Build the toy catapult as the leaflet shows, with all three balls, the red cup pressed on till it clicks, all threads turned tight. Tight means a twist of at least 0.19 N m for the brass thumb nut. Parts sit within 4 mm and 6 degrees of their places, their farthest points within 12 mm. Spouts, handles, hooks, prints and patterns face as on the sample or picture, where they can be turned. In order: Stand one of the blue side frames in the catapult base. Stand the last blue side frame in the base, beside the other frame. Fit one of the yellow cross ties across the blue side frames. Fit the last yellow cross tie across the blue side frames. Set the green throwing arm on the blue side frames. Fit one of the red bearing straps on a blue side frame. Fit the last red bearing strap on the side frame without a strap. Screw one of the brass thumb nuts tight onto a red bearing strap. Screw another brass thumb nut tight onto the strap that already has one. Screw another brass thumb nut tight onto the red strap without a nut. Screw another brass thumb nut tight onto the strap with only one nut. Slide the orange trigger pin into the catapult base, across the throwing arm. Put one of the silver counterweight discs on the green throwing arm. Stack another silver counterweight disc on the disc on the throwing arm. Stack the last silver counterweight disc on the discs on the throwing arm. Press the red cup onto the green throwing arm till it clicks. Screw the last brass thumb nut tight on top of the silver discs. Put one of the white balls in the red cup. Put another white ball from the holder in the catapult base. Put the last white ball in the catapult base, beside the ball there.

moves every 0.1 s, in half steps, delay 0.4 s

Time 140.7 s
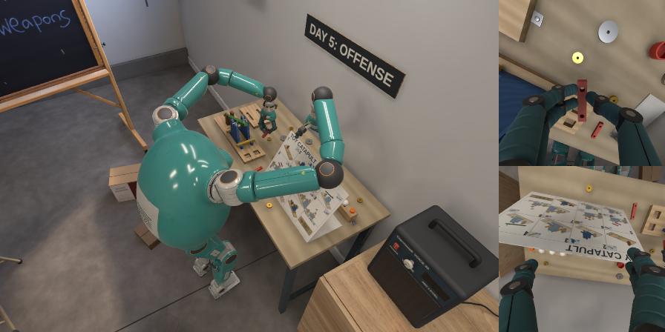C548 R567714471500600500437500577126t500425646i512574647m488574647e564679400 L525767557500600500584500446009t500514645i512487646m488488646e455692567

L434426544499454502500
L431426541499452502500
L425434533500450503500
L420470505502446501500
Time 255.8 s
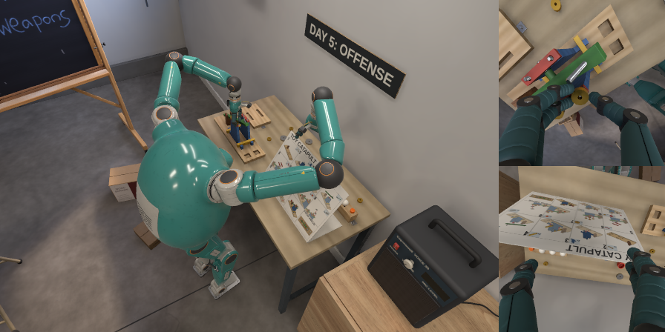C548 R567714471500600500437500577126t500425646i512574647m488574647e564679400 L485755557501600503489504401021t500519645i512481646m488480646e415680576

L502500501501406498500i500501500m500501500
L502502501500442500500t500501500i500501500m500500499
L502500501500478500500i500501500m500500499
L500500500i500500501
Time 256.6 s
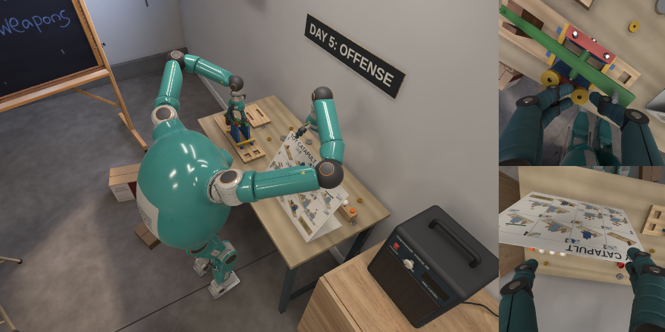C548 R567714471500600500437500577126t500425646i512574647m488574647e564679400 L486754557498600502584503446022t500520644i512480646m488480646e417678575

L497502497500562500500t500499499i500501499m500500499e497500500
L497502497500598500500t500496498i500504498m500502499
L498502499500614500500t500494498i500506498m500503499
L498500499500618500500t500494498i500507498m500504499e492502501
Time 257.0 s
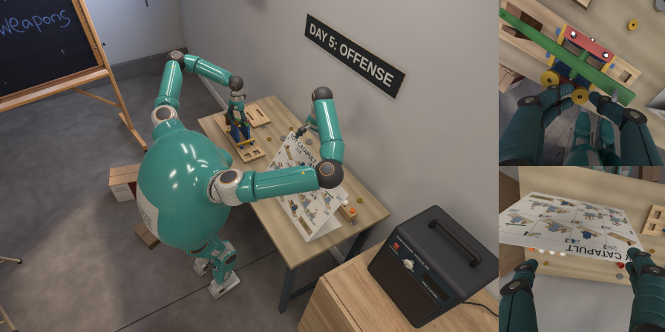C548 R567714471500600500437500577126t500425646i512574647m488574647e564678400 L486754557498600502581503442020t500519645i512481647m488481647e417678575

L497500500500618500500
L497500500500610500500t500493498i500509498m500506499
L498500499500572500500m500506498
L501500498500526500500t500492497
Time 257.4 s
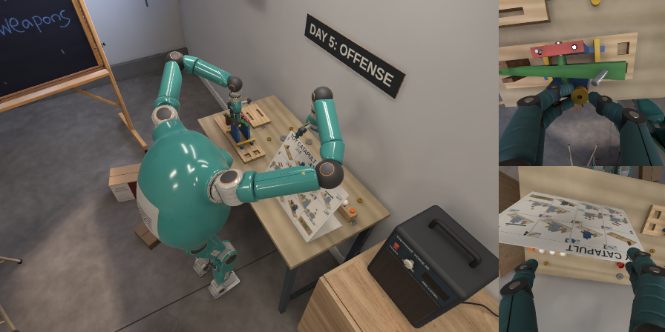C548 R567714471500600500437500577126t500425646i512574647m488574647e564679400 L485755557500600503523503403018t500517645i512481646m488482646e416680576

Lm500506498
Li500509497m500506498
L500500500t500494498i500507498m500505499
L500500500500496500500t500498499i500502499m500502499
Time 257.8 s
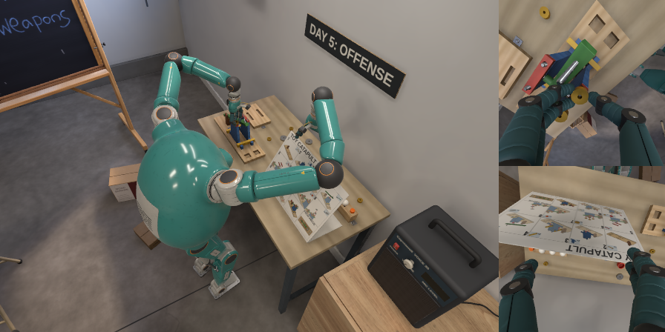C548 R567714471500600500437500577126t500425646i512574647m488574647e564678400 L485755557502600503460504408017t500517645i512482647m488483646e414681576

L501500498500484500500t500501500i500499500m500499500
L501498498500444500500t500502500i500498500m500498500
L503498500500404500500t500502500i500498500m500498500e511490496
L503498500500386500500i500498500
L503500500500382500500t500501500
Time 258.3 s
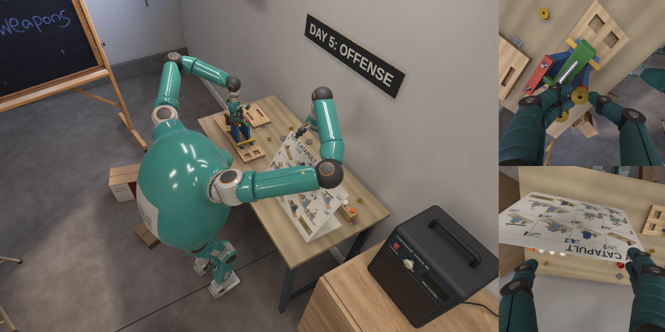C548 R567714471500600500437500577126t500425646i512574647m488574647e564678400 L485755557502600503461504408018t500517645i512482647m488483646e414681576

L502502501500380500500e508490497
L503500503500388500500
L502498501500428500500t500501500
L500500500500474500500
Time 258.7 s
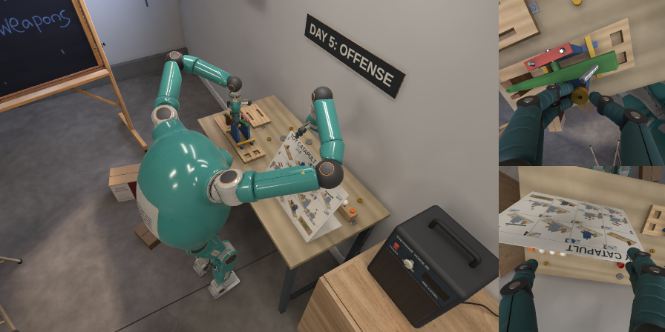C548 R567714471500600500437500577126t500425646i512574647m488574647e564678400 L485754557500600504520504402022t500519645i512479647m488480646e415679575

Lt500501500
L500500500t500501500
L500500500500502500500t500497501i500505500m500503501
L500500500500510500500t500498500i500503499m500501500
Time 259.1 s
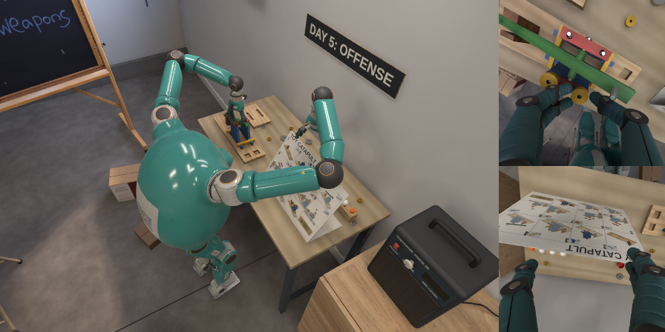C548 R567714471500600500437500577126t500425646i512574647m488574647e564678400 L485754557498600502581503441024t500520645i512479647m488480646e417678575

L500500500500524500500t500495499i500505499m500504499
L498502499500562500500t500492496i500507497m500506497
L498502499500598500500t500494497i500506498m500504498e496504502
L498502499500614500500t500497499i500504499m500502500
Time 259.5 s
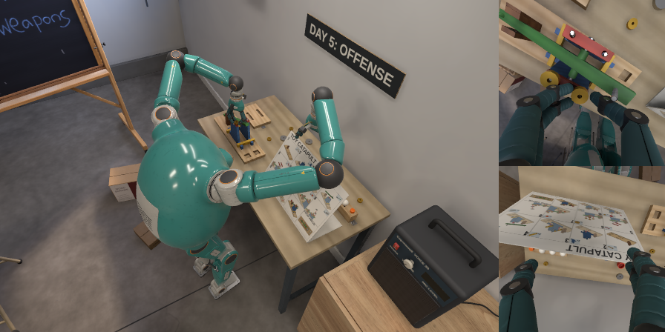C548 R567714471500600500437500577126t500425646i512574647m488574647e564678400 L485754557498600502581503442022t500520645i512480647m488481647e417678575

L498500499500618500500t500496499i500505499m500502500
L497500500500618500500i500506498m500503499e489502501
L497502500500612500500
L498500499500570500500t500495499i500507498m500505499
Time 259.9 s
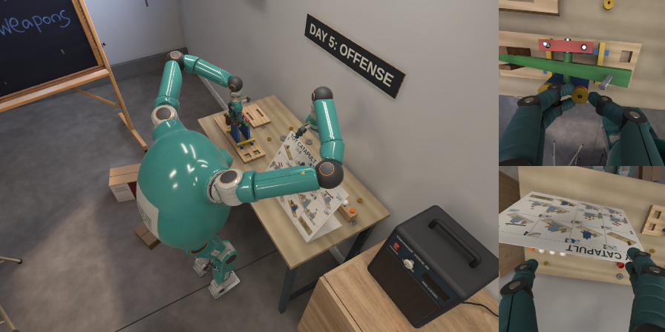C548 R567714471500600500437500577126t500425646i512574647m488574647e564679400 L485755557500600503540503408017t500517644i512481646m488483645e416679575

L500500497500524500500
L501500498500504500500t500494498i500508498m500505499
Lt500492497m500506498
Lt500494498i500507498m500505499
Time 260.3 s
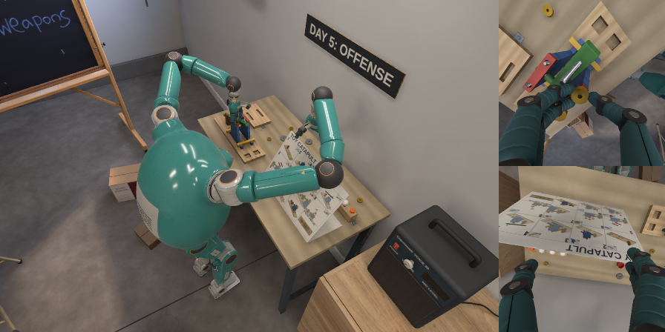C548 R567714471500600500437500577126t500425646i512574647m488574647e564678400 L485755557502600503460504408017t500517644i512482646m488483646e414680576

L501502498500496500500t500498499i500502499m500502499
L501500498500484500500t500501500i500499500m500499500
L501500498500444500500t500503500i500498500m500498500
L503500500500404500500t500502500i500498500m500498500
L503500500500384500500e511488496
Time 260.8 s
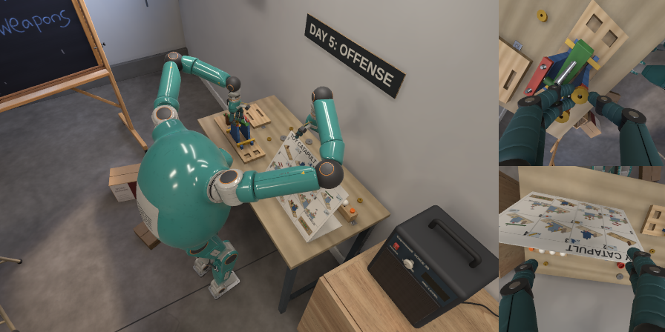C548 R567714471500600500437500577126t500425646i512574647m488574647e564679400 L485755557502600504456504410017t500517644i512482646m488483646e414680576

L503500500500380500500i500500499
L503498500500382500500i500501500
L502500501500390500500
L502500501500432500500
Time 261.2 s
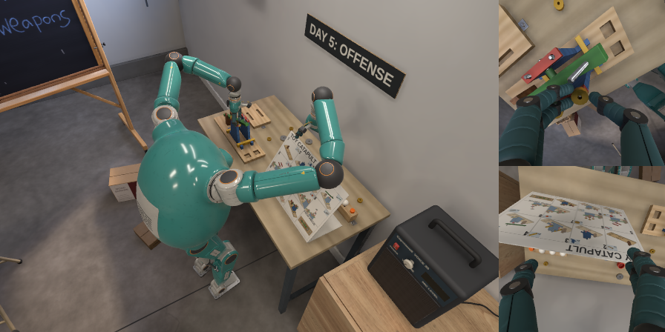C548 R567714471500600500437500577126t500425646i512574647m488574647e564679400 L485755557501600504494504400022t500519645i512480646m488480646e415680576

L502500501500474500500
L500500500
hold
L500500500500502500500t500498501i500504500m500503500
